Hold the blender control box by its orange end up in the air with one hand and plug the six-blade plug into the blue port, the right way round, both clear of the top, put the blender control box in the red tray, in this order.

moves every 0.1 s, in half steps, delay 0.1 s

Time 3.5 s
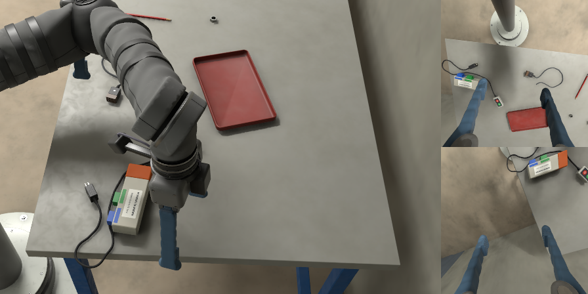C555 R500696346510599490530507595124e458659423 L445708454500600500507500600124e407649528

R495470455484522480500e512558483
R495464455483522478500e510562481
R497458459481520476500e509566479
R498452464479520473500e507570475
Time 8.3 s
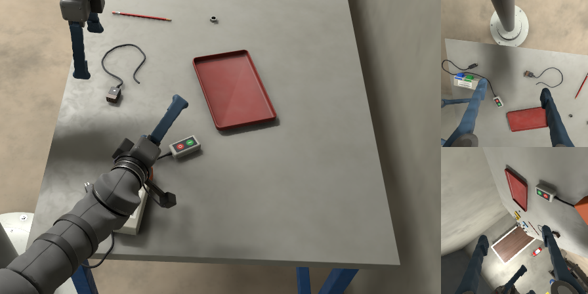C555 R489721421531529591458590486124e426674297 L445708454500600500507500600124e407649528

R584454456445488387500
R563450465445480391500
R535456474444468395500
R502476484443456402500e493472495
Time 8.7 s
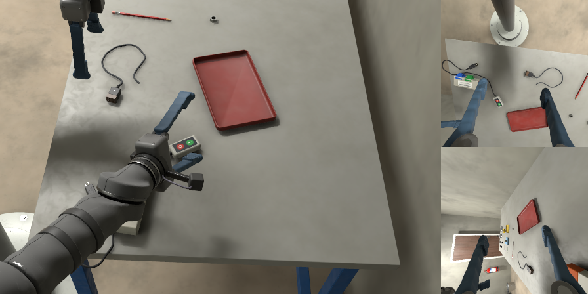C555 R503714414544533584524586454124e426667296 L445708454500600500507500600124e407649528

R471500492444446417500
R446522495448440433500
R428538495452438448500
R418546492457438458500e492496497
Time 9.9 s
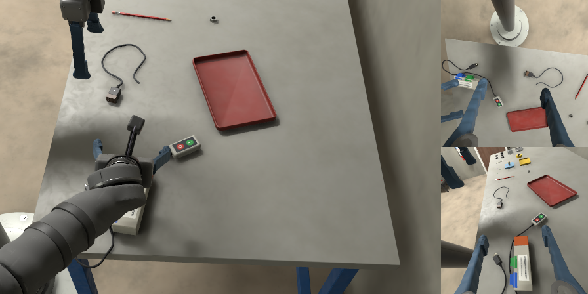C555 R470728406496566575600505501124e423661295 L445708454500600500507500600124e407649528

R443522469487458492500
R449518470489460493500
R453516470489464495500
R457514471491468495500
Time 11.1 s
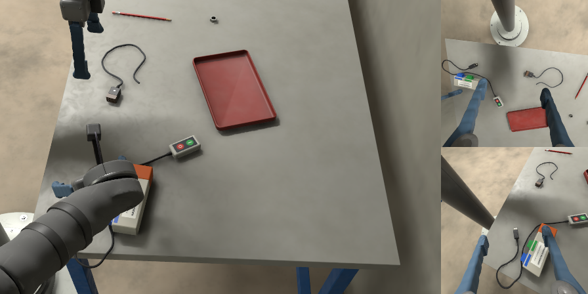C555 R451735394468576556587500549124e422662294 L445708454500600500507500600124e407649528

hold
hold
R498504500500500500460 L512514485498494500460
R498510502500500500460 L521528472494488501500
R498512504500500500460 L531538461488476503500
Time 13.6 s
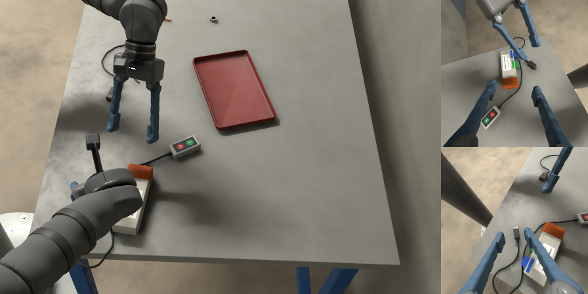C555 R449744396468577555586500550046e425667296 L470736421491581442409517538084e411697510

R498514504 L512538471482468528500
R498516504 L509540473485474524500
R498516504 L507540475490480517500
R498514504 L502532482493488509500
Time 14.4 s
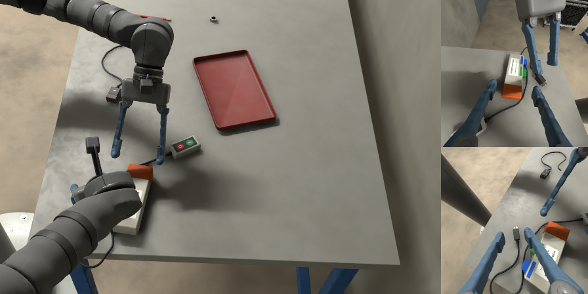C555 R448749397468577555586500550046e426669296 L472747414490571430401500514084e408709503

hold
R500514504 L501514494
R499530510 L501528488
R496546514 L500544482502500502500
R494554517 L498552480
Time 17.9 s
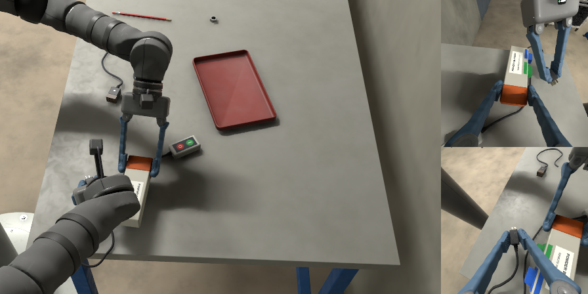C555 R448752400469575559590503543016e427672297 L473752410492571430401500511055e407711499

R519464490504540521500 L509474507494486499500
R519470490504540521500 L509480507494486499500
R519472490505540523500 L509482507494486499500
R521472490507540523500 L509482507494486499500
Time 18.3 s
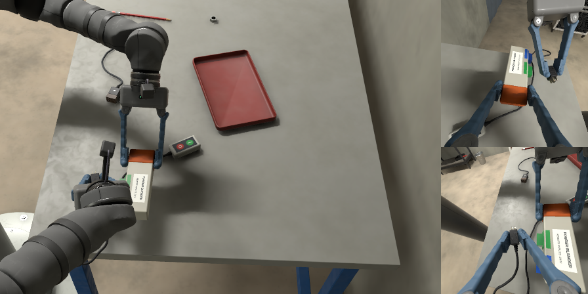C555 R452745398475570567597514521016e423664295 L475747411499569428400500502055e406712502

R523472491507540525500 L511484507494484499500
R524474489507538525500 L511484509494484499500
R524476489507536525500 L511486509494486501500
R524476489509536525500 L511484509494486501500
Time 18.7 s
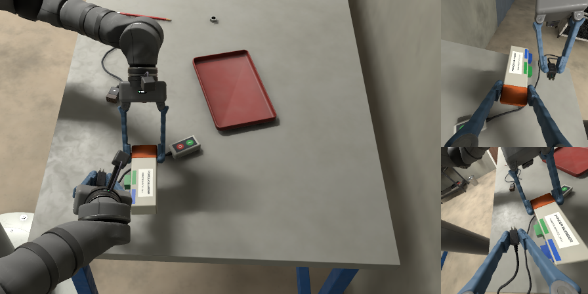C555 R456741397482564575596528499016e420658293 L476745412506567426400501493055e404715505

R523478491509536527500 L511486509494486501500
R526478489511536527500 L513488510494486499500
R526478489511534529500 L513490510494486499500
R527480489513534528500 L513488510494486499500
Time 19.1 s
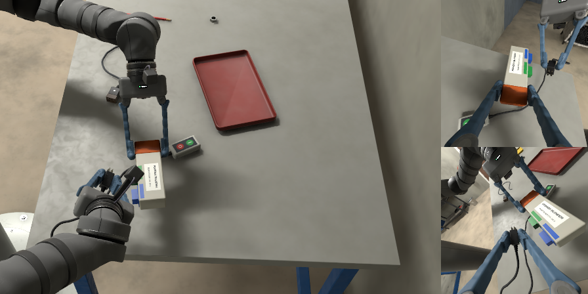C555 R460737395489557581588543482016e417655292 L479743414512565425401500484055e402717506

R529480489513534530500 L513488510494486499500
R529482491513532530500 L513490512494486499500
R529482491513532530500 L513490512494486499500
R529484491515530530500 L513490512492486501500
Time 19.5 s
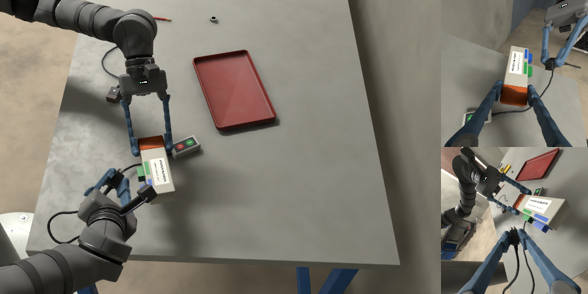C555 R465733393496550587574560469016e415653292 L481741415518563424403499476055e400719508

R529484491516530532500 L513490510492486499500
R529484493516528532500 L513492510492486499500
R529486493516528532500 L513492510492486499500
R529488495516526532500 L513490512492486499500e486518496
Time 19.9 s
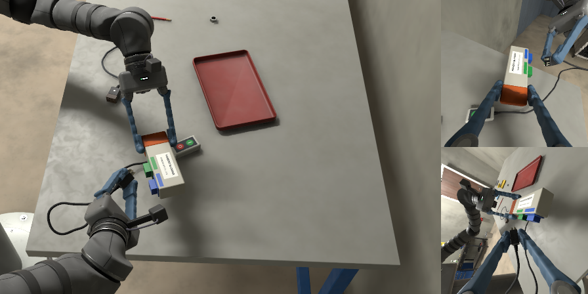C555 R470731391503541591556575464016e414654292 L483739417525560424405498468055e398721508

R529488495518526532500 L513490512494486501500
R531488498518526532500 L513490512494486501500
R530490500518524532500 L513490510492488499500
R530490500520524533500 L513488510492488499500
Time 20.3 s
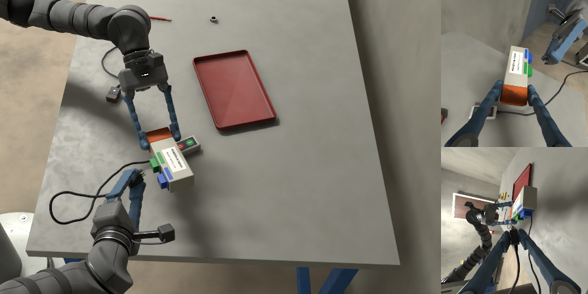C555 R475729391510532594534588466016e415655291 L485738419531557424408496460055e396724508

R532492500520522535500 L515488512492486499500
R536492502520520533500 L514486514492486499500
R541494509517516526500 L516482514494490499500
R543496513512512518500 L516480514494494499500
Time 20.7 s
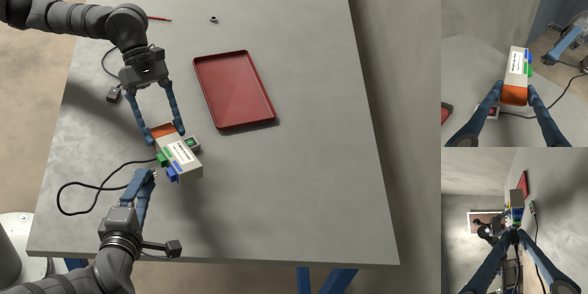C555 R480727391517524596512596474016e416658292 L488736421537554424412495453055e394726508

R535496512 L515482512
R523498509 L509488509
R511500505 L503492504
hold
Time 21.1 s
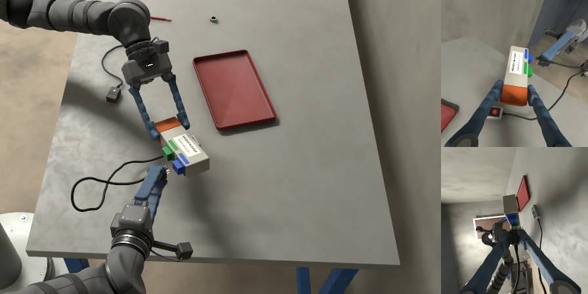C555 R486727393519521596506597478016e419662293 L490733423538552424413494452055e395725509

L500498500
hold
R500500500
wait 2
R504500500504498498500
R508498501506496499500
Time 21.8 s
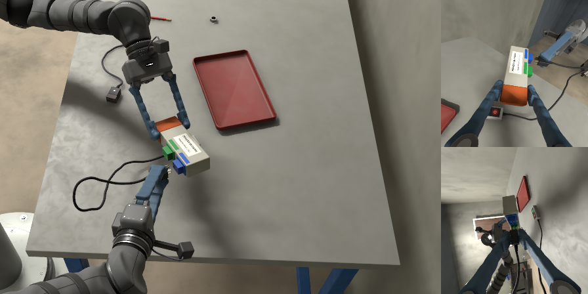C555 R486727393519521596506597478016e419662293 L490733423538552424413494452055e395725509

R512500503506496499500
R511500505
R509500505
R507500505
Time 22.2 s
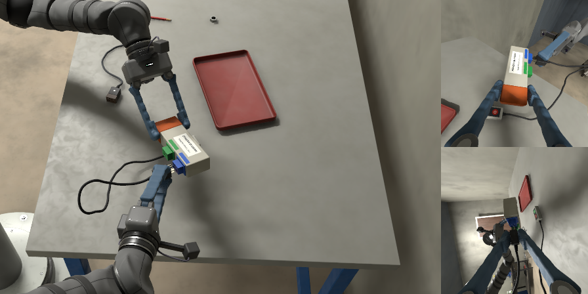C555 R488727393517518597507598481016e421665294 L490733423538552424413494452055e395725509

R507500505
R507500505 L498498500500502500500
R509500505 L496498498500506498500
R511500505500498500500 L495498495500508498500
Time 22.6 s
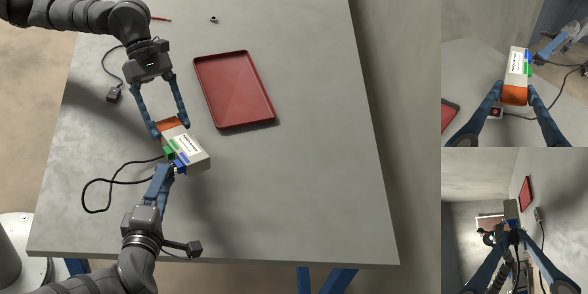C555 R489727394517518597507598481016e422666294 L490733423538553424413494452055e395725509

R513498506500490502500 L498498496500516496500
R515498506500486504500 L500498496498520496500
R513498506500500500500 L489500493498510500500
R511498505502516496500 L475500489500496502500
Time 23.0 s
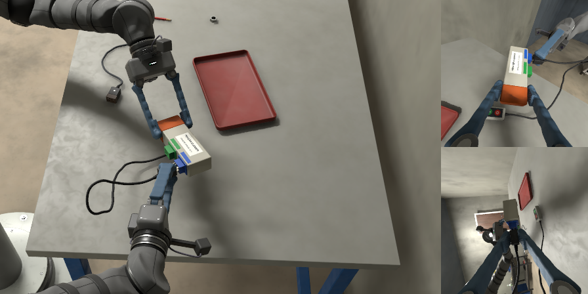C555 R491727395511518598507598481016e424668295 L492733424536552423411495455055e396723509

R507498505502506498500 L481500488500504500500
R510498503500490502500 L497500492500520498500
R512498503500496500500 L495502491500516500500
R509496505502512496500 L481500490500502502500
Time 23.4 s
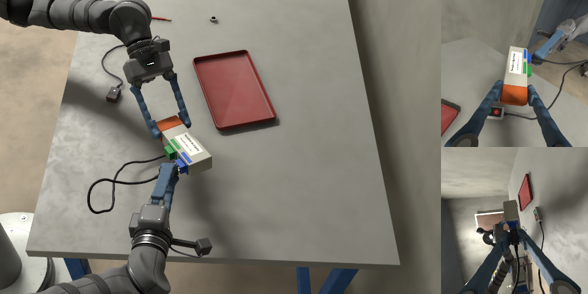C555 R492727395512518598507598481016e424668295 L491733424537552423412494453055e395724510

R505496505502504498500 L483498490502506498500
R510498503500490502500 L499500492502520496500
R512498503500496502500 L495502491500516500500
R507496505500512498500 L481500490500502502500
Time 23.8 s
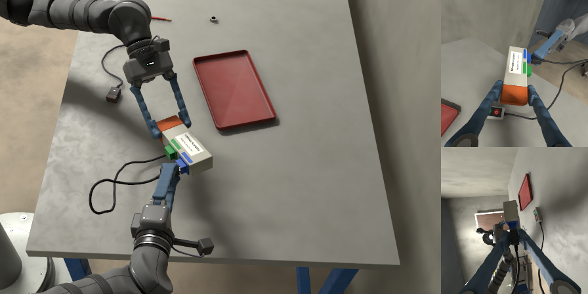C555 R492727395511518598507598481016e425669295 L491733424538552423412495453055e395724510

R503494504500504498500 L483500490500506500500
R508496503500490502500 L499500492502520496500
R511498505502496500500 L495502491500516500500
R509496507502512496500 L481500490502502502500
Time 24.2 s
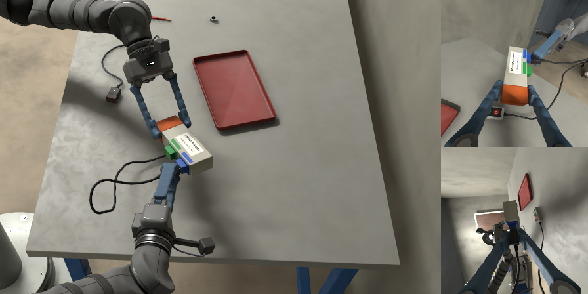C555 R492727395510519598507598481016e425669296 L491733424538552423412494453055e395724510

R505496505502504498500 L483500488502508500500
R508496503500490502500 L497502490502520496500
R511498505500496500500 L495502491500516500500
R507496507502512496500 L479500489500502502500
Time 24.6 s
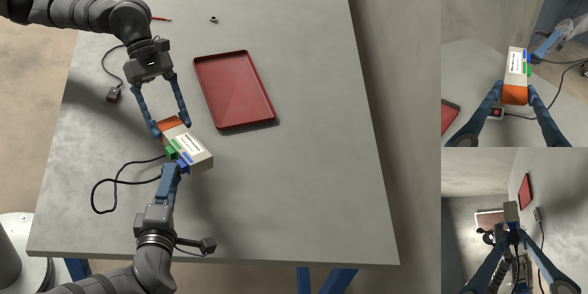C555 R493727395510518598507598481016e425670296 L491733424538552423412494453055e395724511

R503496506502504498500 L483500490502508500500
R508498503500490502500 L499502490502520496500
R512498503500496502500 L495502489502516500500
R507496505500512496500 L481500488500502502500
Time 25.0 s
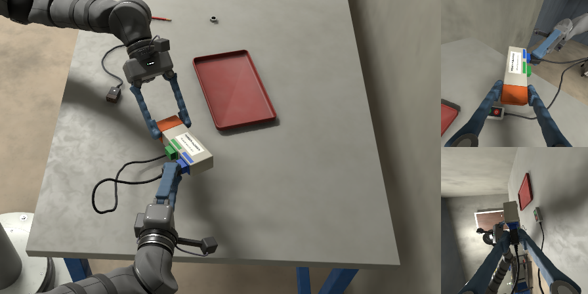C555 R493727395509518598507598481016e425670296 L491733424538552423412494453055e395724511

R503494506500504498500 L483500490502508500500
R507496505500490502500 L497502492502520496500
R511498505500496500500 L495502491502514500500
R507496505502512496500 L481500488502502502500
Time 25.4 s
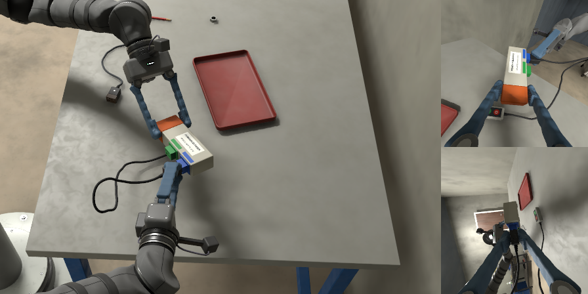C555 R494727395509519598507598481016e426670296 L491733424538551423412494453055e395723511

R503496504502506498500 L483500488502508500500
R508498503500490502500 L499502492502522498500
R509498505500496500500 L495502491502514500500
R505496507500512498500 L479502489502502502500
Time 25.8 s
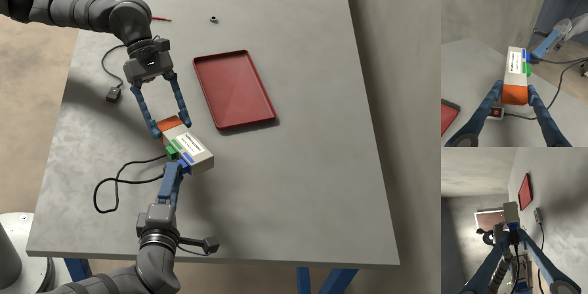C555 R494727395509518598507598481016e426671296 L491733424538552423412494453055e395723511

R502496504500508498500 L479500489502504500500
R508496503500496500500 L495502491500516498500
R510498503 L501502492
R508496503500498500500 L493500491500514498500
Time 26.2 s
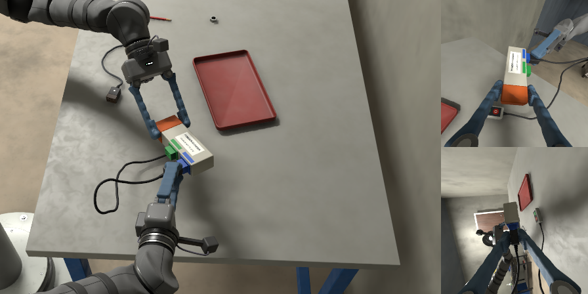C555 R494727396510519598507598481016e426670296 L491733424539552424413494451055e395723512

L485500490502510500500
L487500490
R506498503
hold
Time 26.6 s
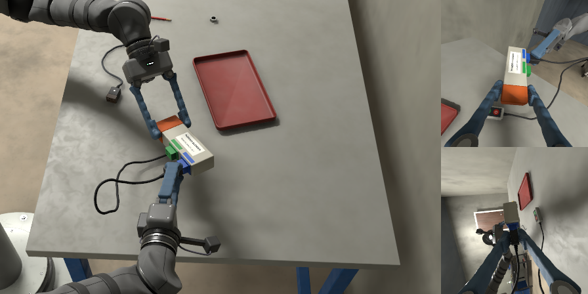C555 R494727395509519598507598481016e426671296 L491733424539552424413494451055e395723512

hold
hold
R503498504504502498500 L491500493500508500500
R502496502506502499500 L495500493500504500500
R498498502506504499500 L497500496500502500500
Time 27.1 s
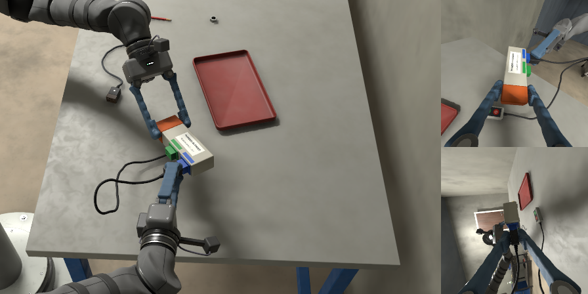C555 R493727395510518598507598482016e426671296 L491733424539552424413494451055e395723512

R494498501504504498500 L498500496500500500500
R490498501502506498500 L500500498500498500500
R488498501502506498500 L502500500500496500500
hold
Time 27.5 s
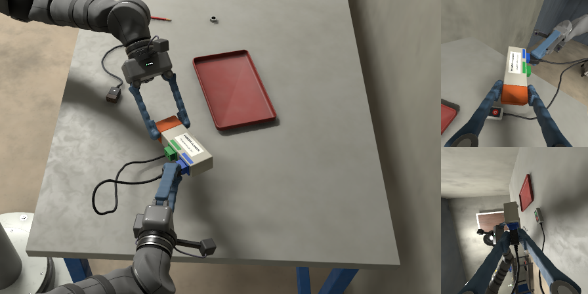C555 R493727395513516598508598483016e425670296 L490733423538552424413494452055e395723512

hold
R496498503502500500500 L504502500
R498498504 L502502500498498500500
hold
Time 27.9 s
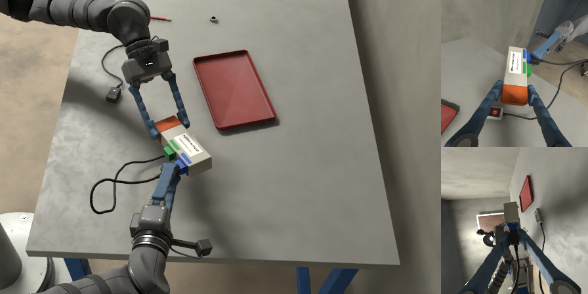C555 R492727395514516598508598482016e424669295 L490733423538552424412494452055e395723512

hold
L502500498500498500500
hold
hold
hold
R500500500500500500500
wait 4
R500500500 L500500500
hold
hold
hold
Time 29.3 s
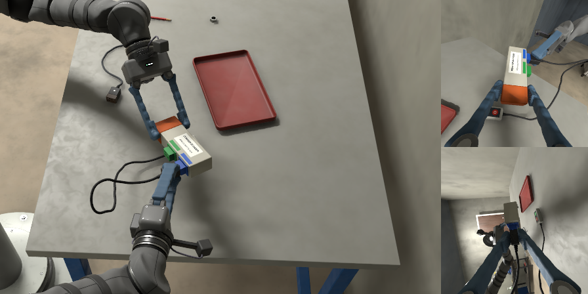C555 R492727395514517598508598482016e424669295 L490733423538552424413494452055e395723512

R500500500500500500536
hold
hold
hold
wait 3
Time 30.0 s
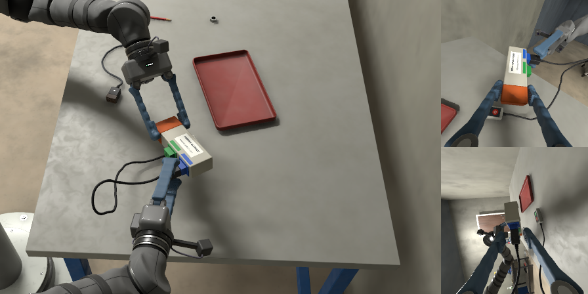C555 R492727395514517598508598482052e425669295 L490733423539552424413494451055e395723512

hold
R496494485502500500500 L500496500498502500500
R494490469
R499488443 L500496502
R511490427 L500498504
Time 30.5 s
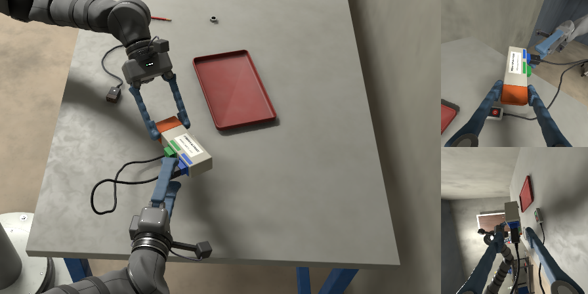C555 R492727393514516598508598483052e424668295 L490733423538552424412494452055e396723512

R533494425 L510498521
R552498434 L523500539
R555500448 L543504564502496502500
R543502459 L559508580505490505500
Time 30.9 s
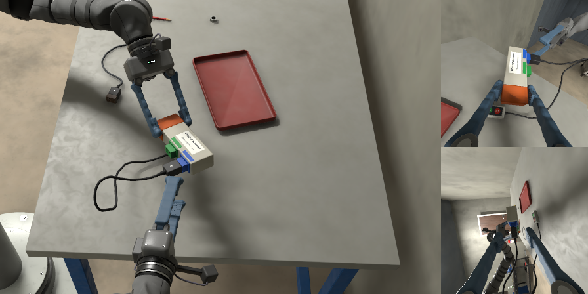C555 R496725381514516598508598483052e423666295 L492733426538552424412494452055e396722513

R525500475 L572514587507486507500
L578522588507484507500
R504500497 L576530586509482507500
L572534587509482505500e527466489
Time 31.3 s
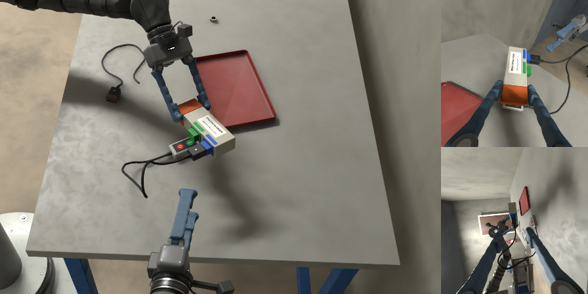C555 R502725375514516598508598483052e425669296 L503735440540557428416492447055e400715515

L567536593511482505500e526466489
L561536598511482505500
L552534603512484503500
L541532608512486503500
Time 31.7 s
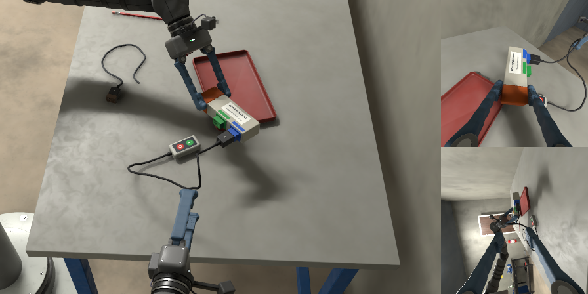C555 R502726375514516598508598483052e425669296 L515742455545563436422493438055e405708513

L531530613512488503500
L521528613510492501500
L511534612508498501500
L501542605506502499500
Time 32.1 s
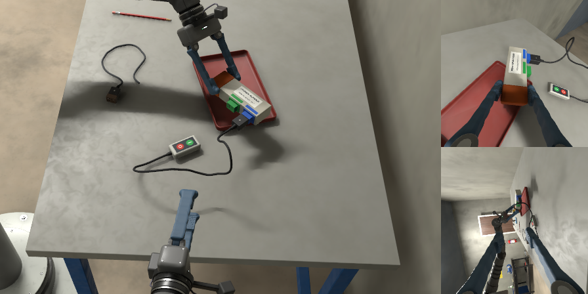C555 R502726375514516598508598483052e425669296 L522747474547568444426496432055e407702514

L499548576
L496550546502502498500
L500534520
hold
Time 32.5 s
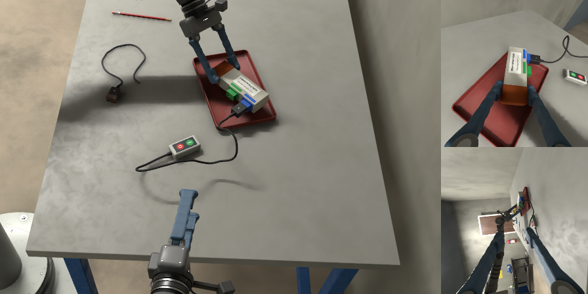C555 R502726375514516598508598483052e425669296 L522755488547569445426498433055e409698514

L500504502
hold
hold
hold
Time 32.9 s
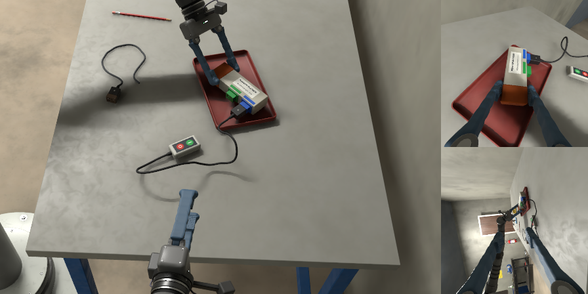C555 R502726375514516598508598483052e425669296 L522758489547569445425498433055e410697512

hold
L500500500
L500504502
L500506500
L500508500
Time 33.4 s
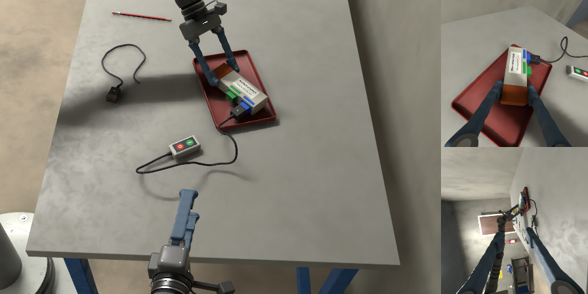C555 R502726375514516598508598483052e425669296 L522758489547569445425498433055e410697512

L500510500
L500510500
L500508500
L500498500
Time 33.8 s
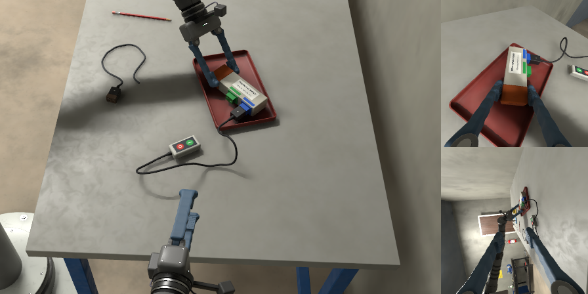C555 R502726375514516598508598483052e425669296 L522759489547569445425498433055e411697511

hold
hold
hold
hold
